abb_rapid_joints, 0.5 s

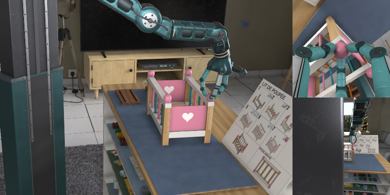R joints -52 51 35 9 -64 159, 417 434 210, -10 -26 -96, -32 -91 28, 25, tips 0 -22 152, 19 11 152, -17 10 152. Torso joints 834. Base. Camera 1214 -927 795, -59 72 -36, 76 65 4
MoveAbsJ [-51.9,50.9,35.2,8.7,-63.6,158.9], vmax, fine, tool0;
g_MoveTo 25.1;
Set_thumb [0.0,-21.5,152.4];
Set_index [18.8,10.8,151.7];
Set_middle [-16.7,9.6,151.9];
Set_torso [833.8];
Set_base [0.0,0.0,0.0];

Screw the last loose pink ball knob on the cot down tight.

MoveAbsJ [-51.9,50.3,36.3,3.6,-62.6,171.2], vmax, fine, tool0;
g_MoveTo 10.6;
Set_thumb [0.0,-10.7,147.9];
Set_index [6.6,3.3,146.2];
Set_middle [-5.5,2.7,146.1];
Set_base [0.1,0.0,0.0];
